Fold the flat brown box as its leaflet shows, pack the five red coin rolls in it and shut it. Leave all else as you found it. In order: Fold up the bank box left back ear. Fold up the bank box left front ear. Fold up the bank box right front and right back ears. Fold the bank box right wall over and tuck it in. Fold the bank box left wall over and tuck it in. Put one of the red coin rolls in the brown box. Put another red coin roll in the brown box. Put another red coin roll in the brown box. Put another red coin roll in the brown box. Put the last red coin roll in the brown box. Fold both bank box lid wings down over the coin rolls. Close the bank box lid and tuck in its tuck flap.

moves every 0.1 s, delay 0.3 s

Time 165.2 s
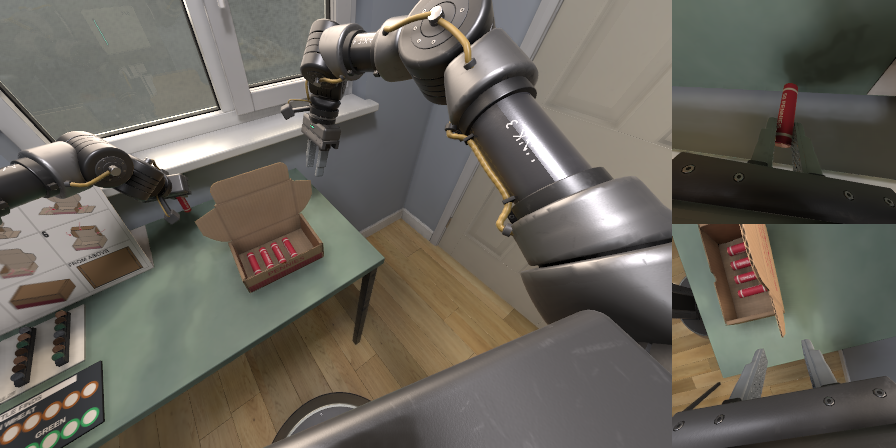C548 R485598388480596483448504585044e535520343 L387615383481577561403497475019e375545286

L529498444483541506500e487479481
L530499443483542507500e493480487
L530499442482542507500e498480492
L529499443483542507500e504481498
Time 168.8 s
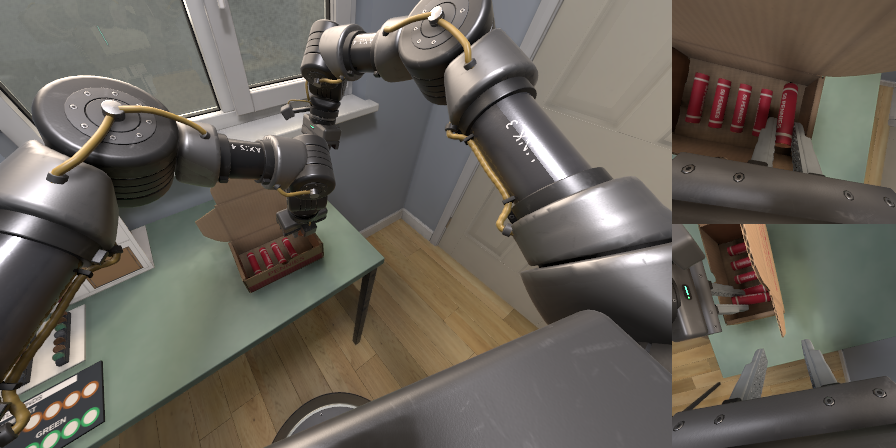C548 R485598388480596483448504585044e536520343 L475632359481593530585500552019e443540309

L503515495494500496500
L502514497495500497510
L501510499496500498503
L500506499498500498507
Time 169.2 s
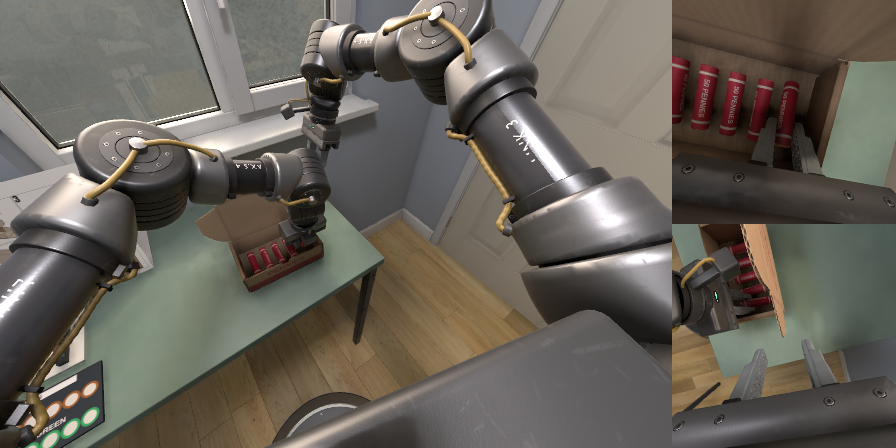C548 R485598388480597483448504585044e535520343 L476642358487597521585500552019e441547310

hold
L500500500500500500500
L500499500
hold
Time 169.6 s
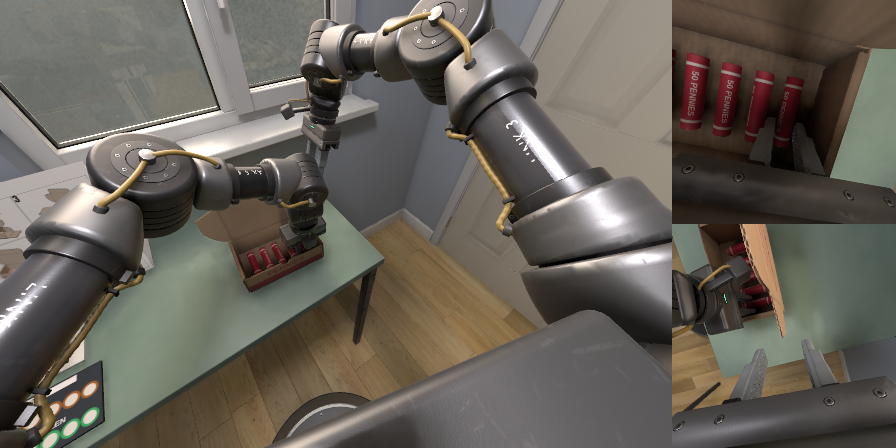C548 R485598388480596483448504585044e535520343 L476645357489598518585500553026e441549310

hold
hold
hold
hold
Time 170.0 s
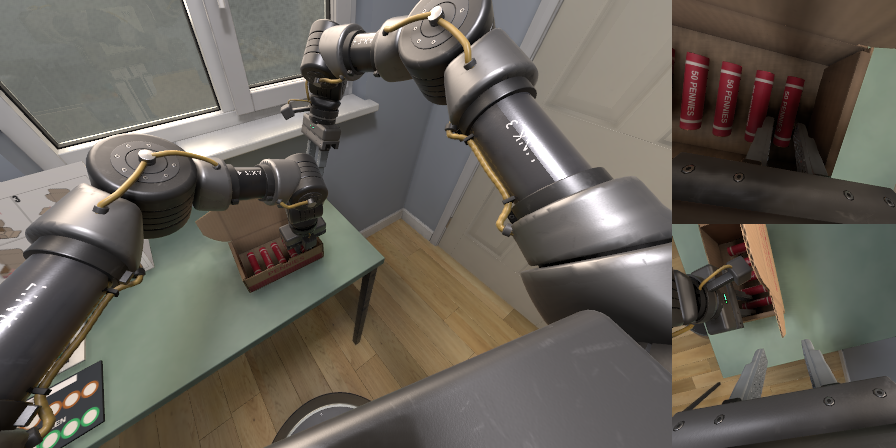C548 R485598388480596483448504585044e535520343 L476645357489598518585500553026e442549310

L500494499
L501487498501500501500
L502473497503500502500
L501461495504501502500
L495453492505503502500
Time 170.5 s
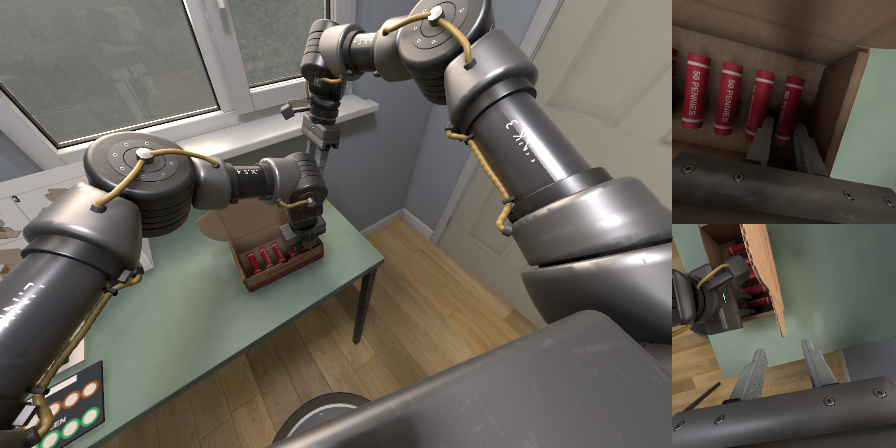C548 R485598388480596483448504585044e535520343 L476642357489598518585500553026e441547310

L487454488504505502505
L473462481503509501500e460463491
L461472474500514499510e443468487
L451479469499517497500
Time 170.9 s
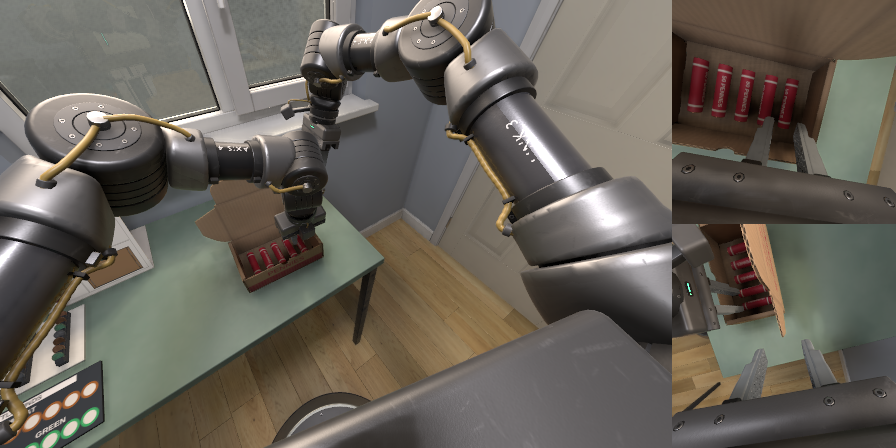C548 R485598388480596483448504585044e535520343 L474625354487596525587499549026e436534308

L448483466498519497505
L447483465497519497500
L448484466497520497503
L451484474497523497500
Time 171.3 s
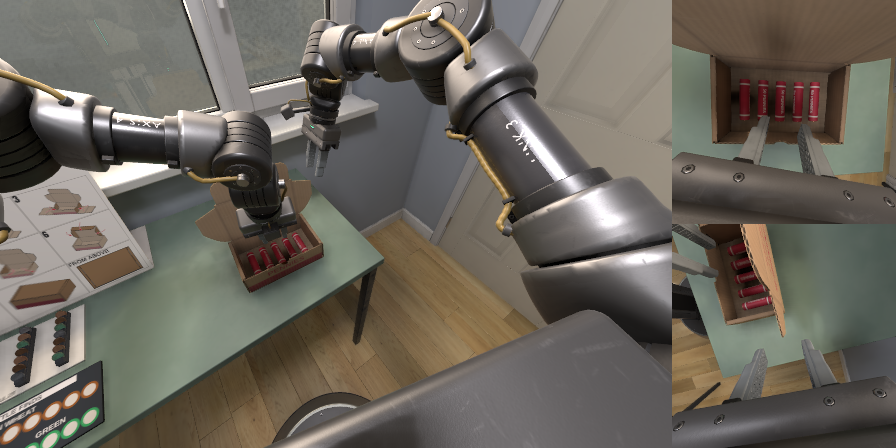C548 R485598388480596483448504585044e535520343 L457616342495596528595497530041e410523301

L454485485498527498500e442494460
L459485500499533498500e456496465
L463485512499538499500
L468485520500540499500
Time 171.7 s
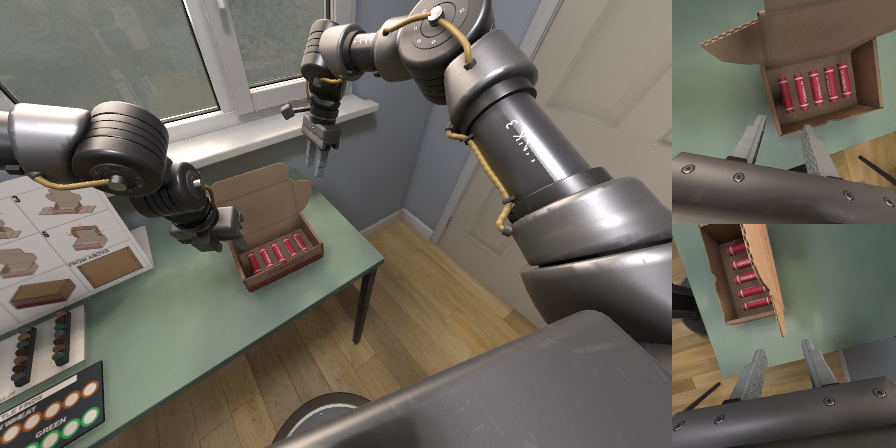C548 R485598388480596483448504585044e536520343 L436608332508597524600494493044e384520287

L470485523501541500500
L471485524501541499500
L473486522501539500500
L479489517501530500500
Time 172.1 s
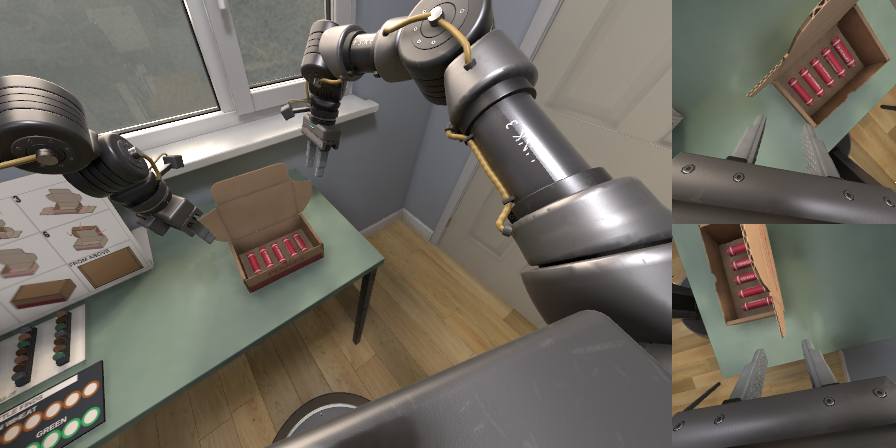C548 R485599388480596483448504585044e536520343 L424603338519597517585492447044e375519278

L486493511501520500500
L493496506500510500500
L497499502500504500500
hold
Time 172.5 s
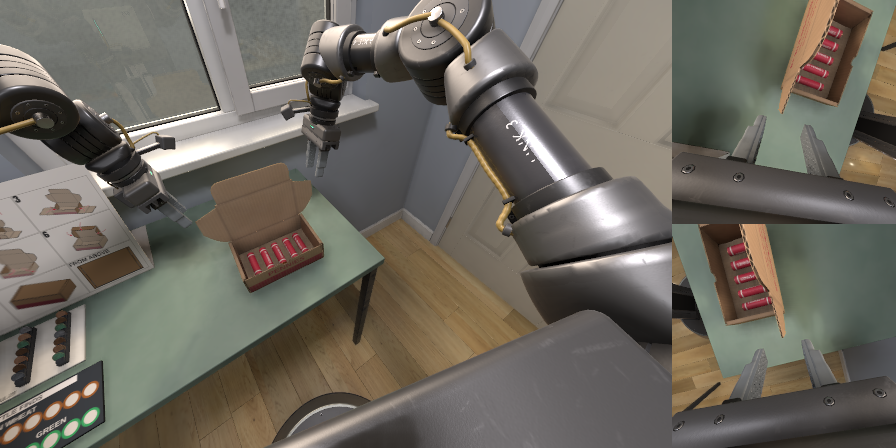C548 R485599388480596483448504585044e535520343 L414598346526596508553492416044e378517280

hold
hold
hold
hold
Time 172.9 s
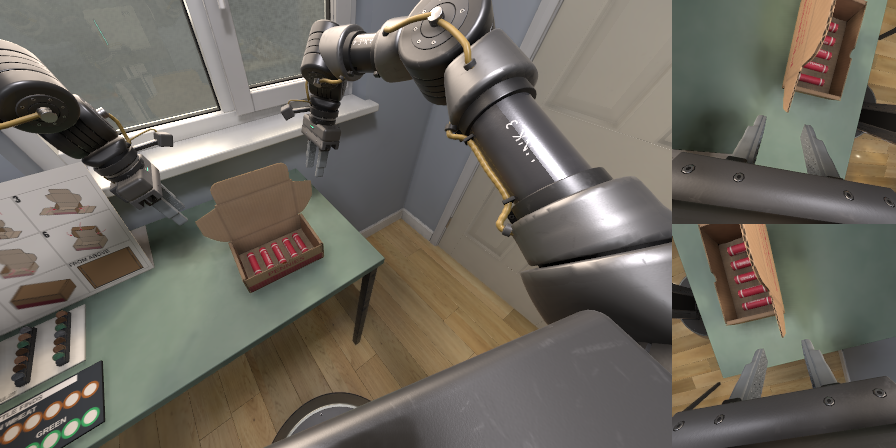C548 R485598388480596483448504585044e535520343 L414598346526596507552492415044e379517281

L501500500
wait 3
R496506497501500500497 L505506500501500502496
R492513493503500499486 L510512501502500504486
R490520491503500498500 L514519503502500506500e511502510
R491521491503501497478 L515522503501498506488e513504513
R493519491503508496500 L513520501499492505500
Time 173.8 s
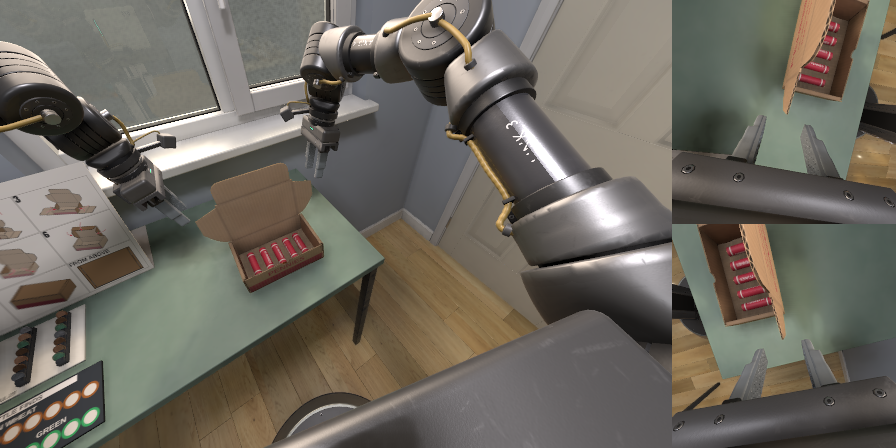C548 R483601387480597485448503585041e536521344 L416601346524597509552495415032e380518282

R496513491503516496493 L510514498498484504492
R500507489502527496500 L509506495498474503500
R503501487501534497500 L510502491498466503500
R503499486501538497500 L512499491497462502500
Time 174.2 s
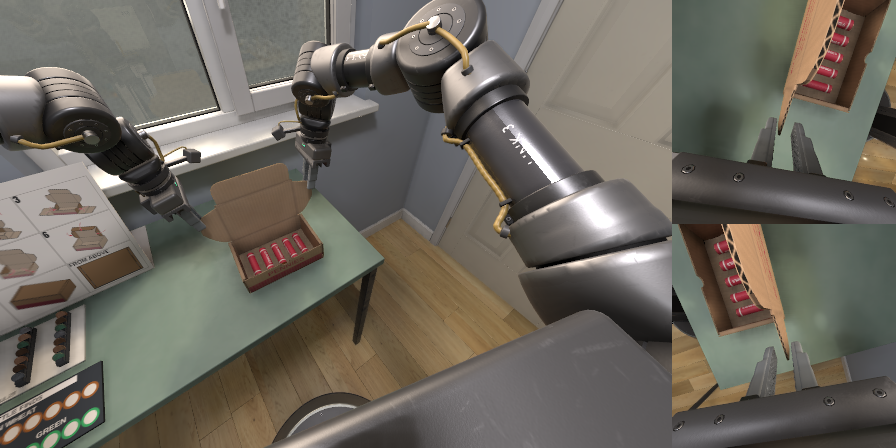C548 R480609383484598490457502590012e536523344 L421608347516598510561498421011e384520286

R502499486500539496487 L513499493497461502488
R499500486499539496500 L514499495497461502500
R499501487499539496500 L511501495496461502500
R497501487499539495500 L512501497496461501500
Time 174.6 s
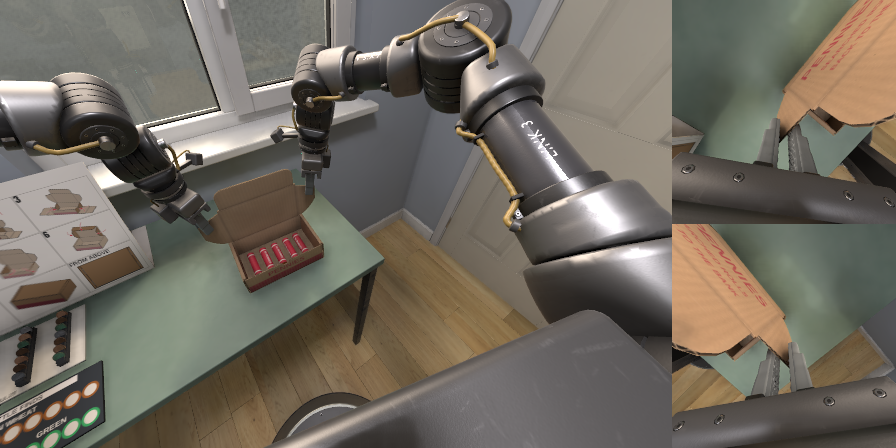C548 R480609378486599499505501600003e542524346 L426609344507599512591499459003e386521289

R496501487498539495500 L512501499495461501500e522500513
R494502488497539495500e478497494 L513502501494461500500e527494512
R492502489496538495500e475493491 L512502502494462500500e526496512
R493502491496532496500e476493491 L511502501495468499500e521499510
